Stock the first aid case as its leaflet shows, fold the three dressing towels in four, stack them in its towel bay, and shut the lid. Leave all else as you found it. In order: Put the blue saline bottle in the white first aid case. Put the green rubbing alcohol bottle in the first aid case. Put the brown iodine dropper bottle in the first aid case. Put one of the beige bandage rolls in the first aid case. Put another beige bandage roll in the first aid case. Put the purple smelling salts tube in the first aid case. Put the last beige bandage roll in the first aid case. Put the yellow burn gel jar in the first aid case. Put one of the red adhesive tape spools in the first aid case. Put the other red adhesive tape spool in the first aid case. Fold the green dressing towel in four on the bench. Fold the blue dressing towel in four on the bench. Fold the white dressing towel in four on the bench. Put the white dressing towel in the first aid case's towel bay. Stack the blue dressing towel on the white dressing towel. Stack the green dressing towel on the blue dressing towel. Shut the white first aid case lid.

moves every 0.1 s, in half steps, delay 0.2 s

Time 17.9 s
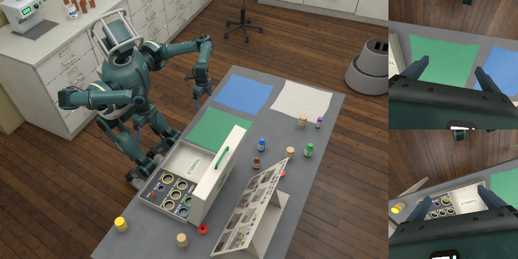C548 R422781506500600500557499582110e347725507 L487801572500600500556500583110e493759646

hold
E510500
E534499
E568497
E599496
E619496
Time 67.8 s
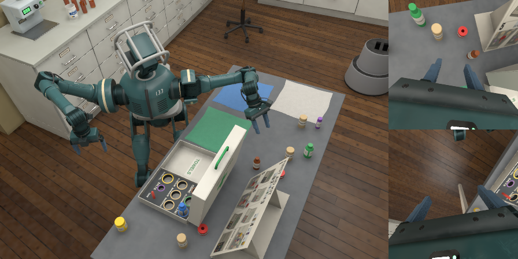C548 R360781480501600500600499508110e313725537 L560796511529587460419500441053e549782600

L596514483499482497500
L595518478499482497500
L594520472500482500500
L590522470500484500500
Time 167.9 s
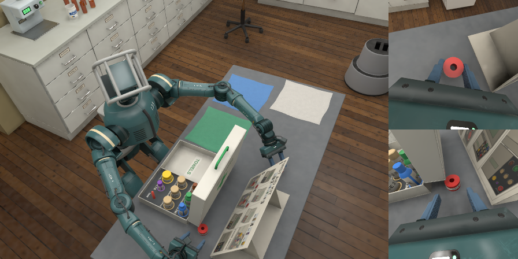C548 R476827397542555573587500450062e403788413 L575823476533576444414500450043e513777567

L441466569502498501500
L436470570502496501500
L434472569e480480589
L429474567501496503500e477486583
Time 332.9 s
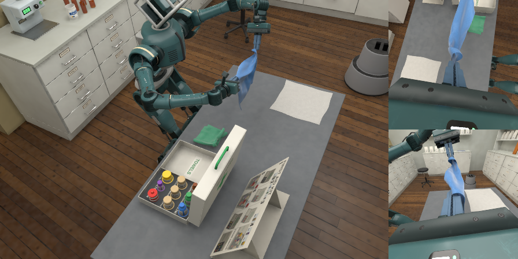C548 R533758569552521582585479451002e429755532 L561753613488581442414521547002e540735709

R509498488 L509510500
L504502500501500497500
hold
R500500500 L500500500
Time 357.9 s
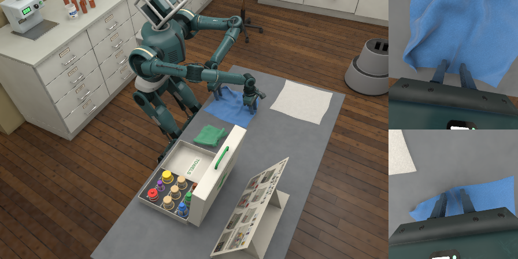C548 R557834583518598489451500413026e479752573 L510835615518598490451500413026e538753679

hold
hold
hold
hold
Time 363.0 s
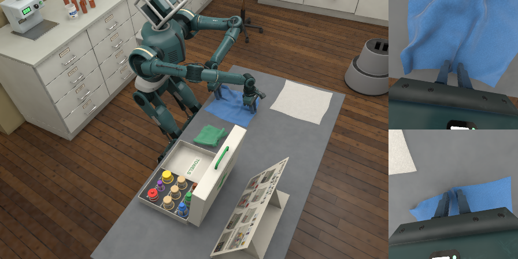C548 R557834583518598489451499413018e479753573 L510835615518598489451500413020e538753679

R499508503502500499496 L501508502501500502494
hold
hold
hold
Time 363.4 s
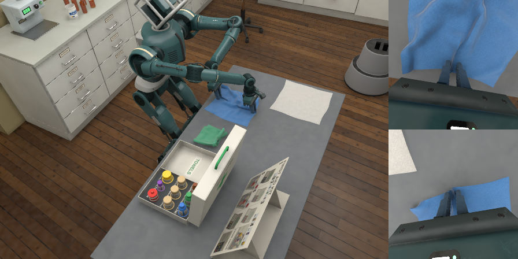C548 R557834583519598490451500413014e479753573 L510835615518598490451500413014e538753679

R500508500501498502495 L500508500500500500494
hold
R501508502500500500500 L501508502
R501508502500500500495 L501508502502500499495
R498508501500500500495
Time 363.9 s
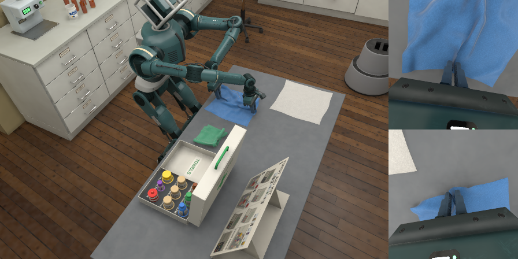C548 R557834583518598490451500413011e479753573 L510835615518598489451500413007e538753679

R498508501 L501508502501500502500
hold
hold
hold
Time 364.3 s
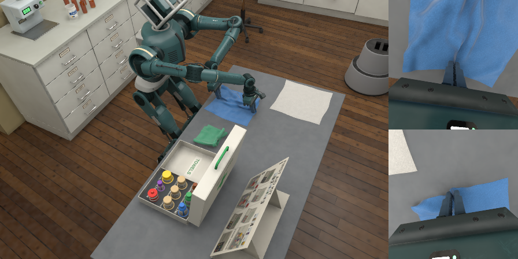C548 R557834583519598490451500413007e479752573 L510835615518598489451500413003e538753679

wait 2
R501498502 L500498500
R504486503 L500484500
R507468505 L499468498
R510454506 L498456497
R512450505 L498452497
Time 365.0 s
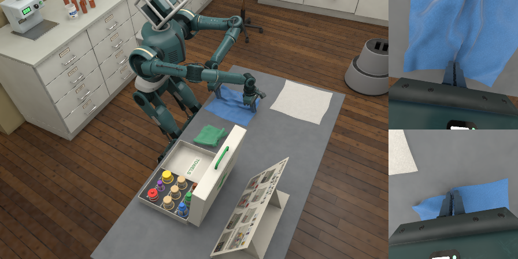C548 R558832583518598490451500413006e479751573 L510833615518598490451500413003e538752680

R512450505 L498448497
R510448506502500499500 L498446501502500499500
R509444508503500498500 L499444503503500498500
R511438508505500497500 L502440503505500497500
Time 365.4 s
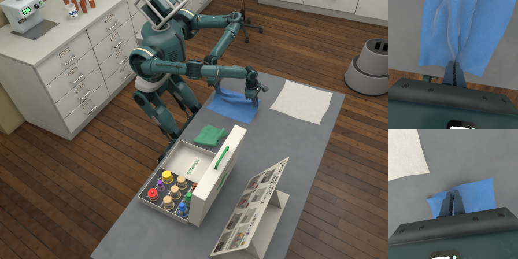C548 R560822584518598490451500413006e479747574 L509823614518598490451500413003e538747681

R511438508505500497500 L504438507507500496500
R510438510507500496500 L505438509507500496500e489456504
R513440515510500497500 L507442512509500495500
R521452529512500493500 L516454528512500493500
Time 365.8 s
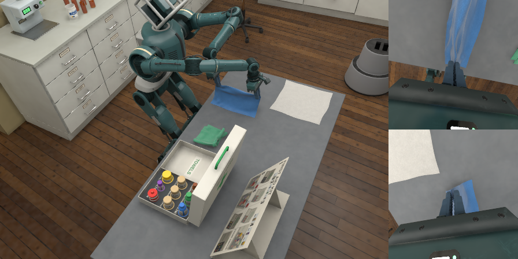C548 R562809586520598493451504413006e478742575 L510810615520598493451504413003e537740682

R528470546516500491500 L525470544516500491500
R532486553516500491490 L529484552517500490500
R532498553516500491500 L530496554517500490500
R527502544512500493500 L527502544514500492500
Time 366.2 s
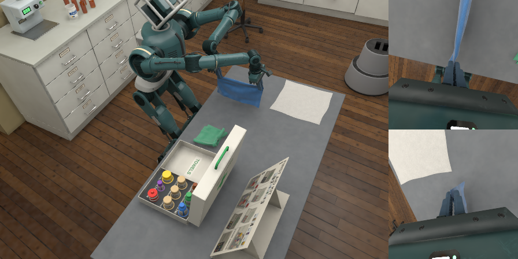C548 R567798593525597502451514414006e479740578 L513799621525597501452514414003e535732685

R519502530509500495500 L518502531509500495500
R509500516504500495500 L509500516505500497500
L503500505
hold
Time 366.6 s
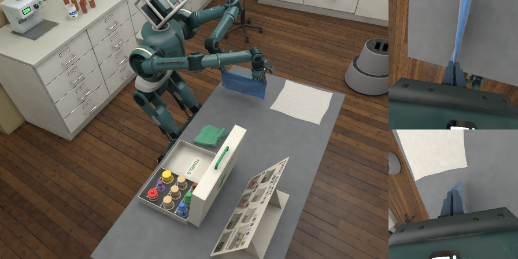C548 R572798603530595512453525416003e482744583 L519799631531595511452525416003e536731690

hold
hold
hold
hold
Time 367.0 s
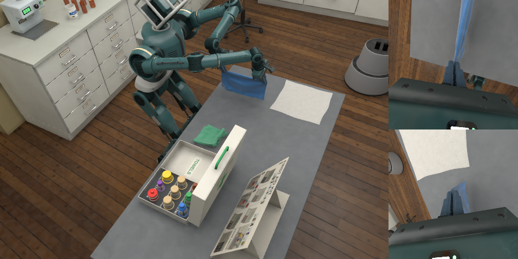C548 R572798603530595511453525416003e482743583 L519799632531594512452526416003e536731690

hold
hold
hold
hold
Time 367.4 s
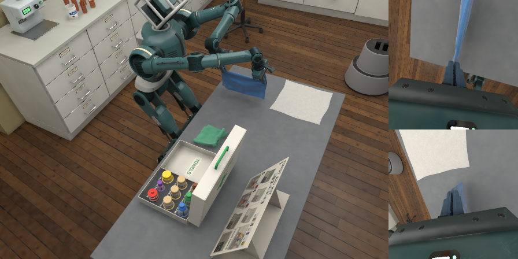C548 R572798603530595511453525416003e482743583 L519799631531594512452526416003e536731690

hold
hold
hold
hold
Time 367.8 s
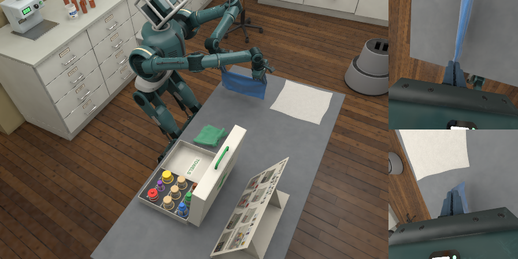C548 R572798603530595511453525416003e482743583 L519799631531594512452526416003e536731690

hold
hold
hold
hold
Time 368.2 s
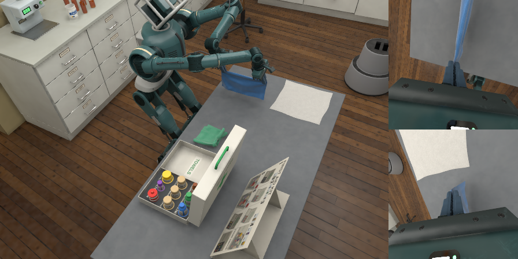C548 R572798603530595511453525416003e482743583 L519799631531594512452526416003e536731690

hold
hold
R499508498505500497500 L498510497503500498500
R499520494509500495500 L496520493509500495500
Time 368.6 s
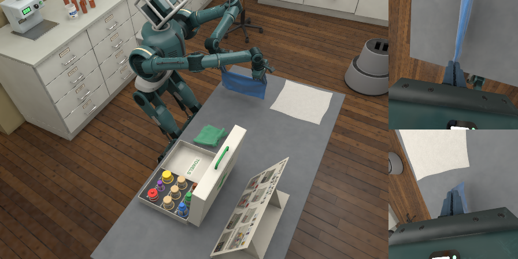C548 R572798603530595511453525416003e482743583 L519799631531594512452526416003e536731690

R495530487512500493500 L493530488514500492500
R491536484516500491500 L491536484516500491500
R487538477516500491500 L486538480516500491500
R484538472516500491500 L483540473514500492500
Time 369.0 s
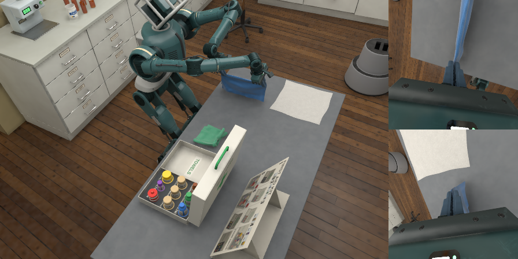C548 R572803601534592518454533418003e480745577 L518804630535592519454534418003e535732684

R482536469514500492500 L481538467512500493500
R480536465511500491500 L481536467510500494500
R480536465508500493500 L480536468509500495500
R479536463509502495500 L478534464509500495500
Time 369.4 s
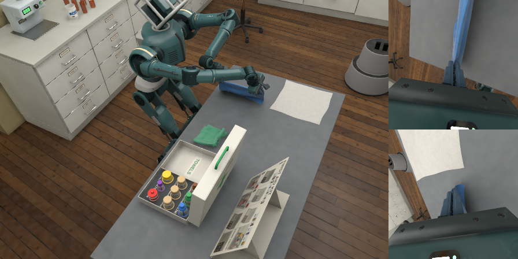C548 R567812594540587529457546422003e473751562 L514813622540587529456546423003e528738666

R479534463507500496500 L479534463507500496500
R479534463507500496500e477518472 L479534463507500496500
R482534464507500496500e476520474 L478534464507500496500
R479532463507500496500 L479532466505500497500
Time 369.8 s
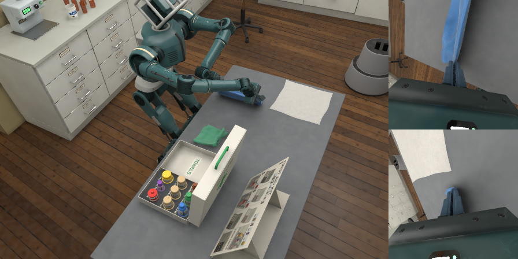C548 R563819587543584533458551425003e468756556 L510820615543584534458552425003e523743657

R479528463505500497500 L480528465505500497500
R480528465505500497500 L480528468505500497500
R481524467 L481526470503500498500
R482522469503502498500 L483522470503500498500e471534477
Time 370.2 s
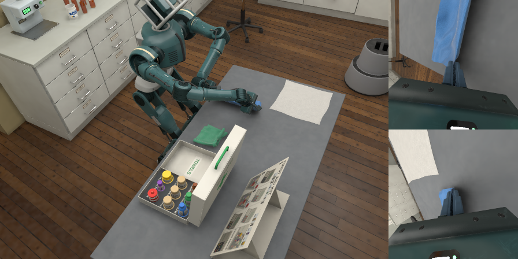C548 R559827578545581538460556428003e461762549 L505828607545580538460557428003e513752646

R488518475503502498500 L485518474e485550486
R490514483e492508493 L490512483502500499500e495560496
R495506491e494508497 L496506493e503540501
Re499508498
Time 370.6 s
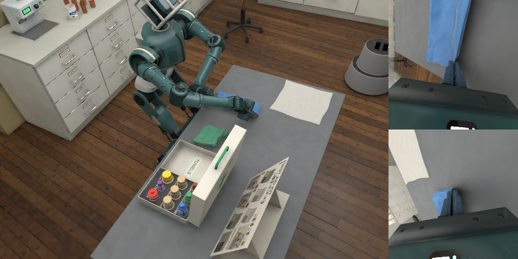C548 R555831573546579539460558429003e458765546 L502832601546579540460559429003e509762642

L500500500
R502500499501500497500
hold
R500500500500500500500
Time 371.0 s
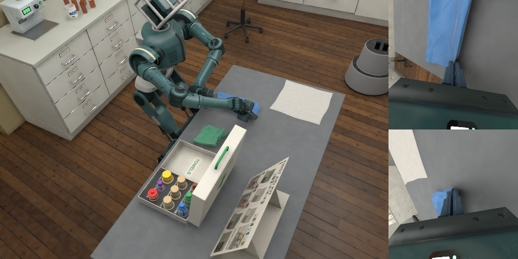C548 R555831573546579540460559429003e457766546 L502832601546579540461559429003e509764642

hold
R501498502500500500516 L500500500500500500515
R502498503 L502498503
R504494507500500500519 L503494505500500500515
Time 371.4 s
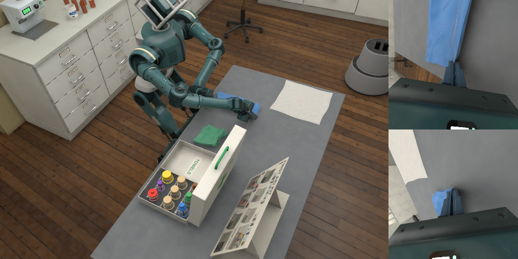C548 R555831573546579540460559429003e457766546 L502832601546579540460559429003e509764642

R501486502497500502500 L500486500497500502500
R495480491491500505506 L494480494491500505506
R488472484486500508500 L491472489484500509500
R486466483481498511506 L492466486481500511506
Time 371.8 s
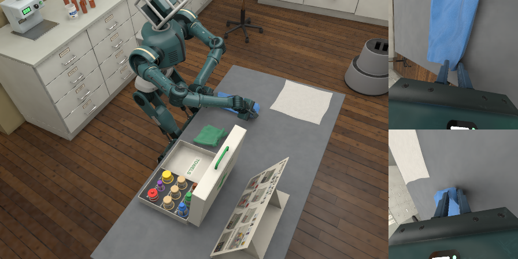C548 R555829573546580538459557428026e458765546 L502830601546580538460557428025e510763643

R485466486480492509500 L501468493481508511500
R482474492481484506505 L512474500483516510505
R484482495482476501500 L523480508483522510500
R486486496483472498504 L530484513483526510505
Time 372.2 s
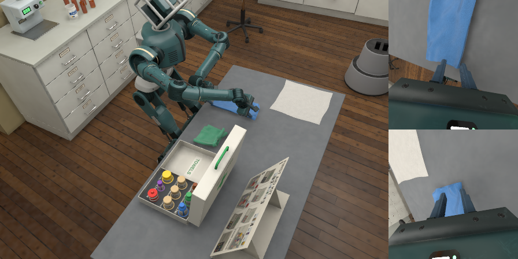C548 R552822569539588528460543419037e458756546 L501823599540588524453543423037e516758647

R487490498483472498500 L532488516484528509500
R486488499483470498505 L533488518483530507505
R484490500483470498500 L534488520483530507500
R484488500485470497505 L534488520484528509504
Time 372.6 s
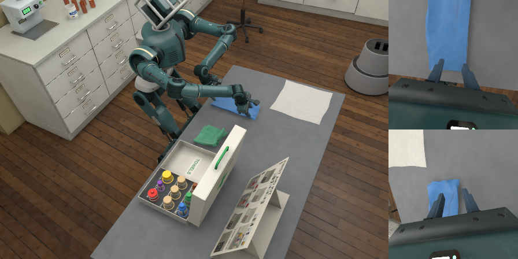C548 R549819568535591523478532408046e457752546 L508820602537593504435529430047e527753659

R482488501483470498500e492480498 L534488520484530509500
R485490502483470498505e493480499 L531488519483530507505
R485490502483470498500 L531488519483528507500
R485492502483472498505 L531488519483528507505
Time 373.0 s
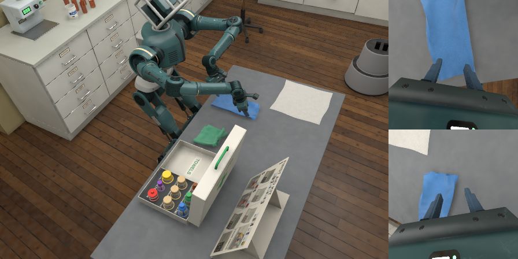C548 R545816568531593518504518402057e455748545 L516817607529594482417515446057e538752681

R485492502485470497500 L531488519484530509500
R486494503485470497504 L531490519484530509504
R485496506486470496500 L531494515486530508500
R484498512489470497500 L530500508490530506503
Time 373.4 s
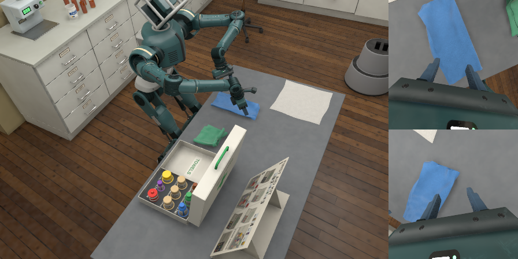C548 R541814569529595513527505404066e453746544 L523814611517592465406504465066e543754699

R482502517495470496500 L527504503492532502500
R481506520503470496505 L526508501496534500500
R481510524504470495500 L527512499498536501500
R481512527503470496503 L526516497498536501505
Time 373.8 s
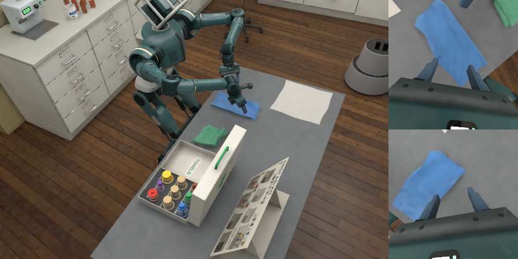C548 R537815572529594517549500413071e451746542 L529815613504590457401500489069e543758710

R482514529503470496500 L526516497497534499500
R483514530503468496500 L526516497497534499500
R482514526503468498500 L525514495497536499500
R482514526505470497505 L525514495498536501505e500510496
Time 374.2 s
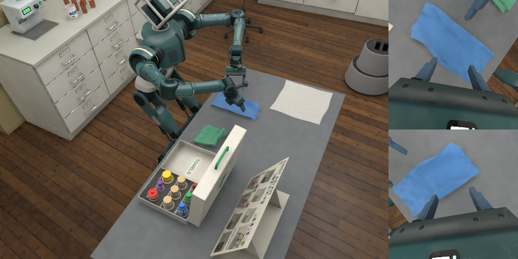C548 R533818579526593525568500427074e449750541 L535818612492589456401499516074e543761711

R482514526504472495500 L524516498498534501500
R482512526503472496500 L522514499497532499500
R485512522501476497500 L520512498497526499500
R490508515502484499500 L515508498499518498500
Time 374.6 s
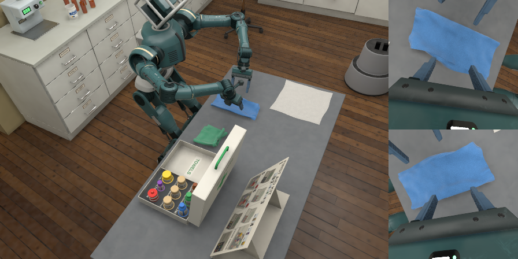C548 R529821584522592533583500444079e448753540 L540821612480588458409499541079e543765709

R495504507502492499500 L506504499500510500500
hold
hold
R500504500502500499500 L494506494
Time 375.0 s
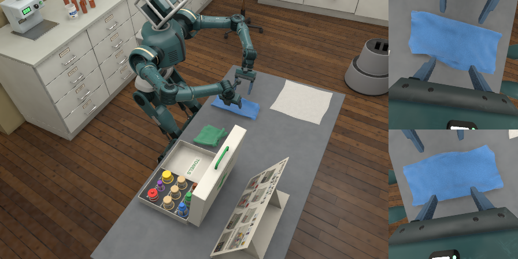C548 R528822586520591536587500451079e448755540 L542822611477588459413500549079e543766708

R501510502503500498500 L489512485498500501500
R503518505505500497500 L485518477495500503500
R502522508507502496500 L480522472493500504500
R501524506509502495500 L481526474493500504500
